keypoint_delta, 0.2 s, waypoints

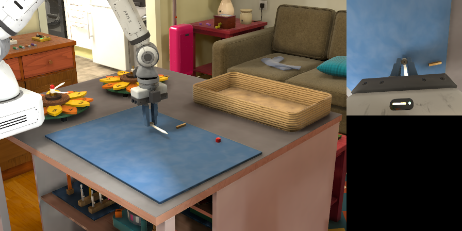R -88 582 1454, 1 100 0, 83 0 56, 17. Base. Camera 625, -1 36 93, 100 2 0

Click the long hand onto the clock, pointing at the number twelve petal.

R495463523515500509486500492
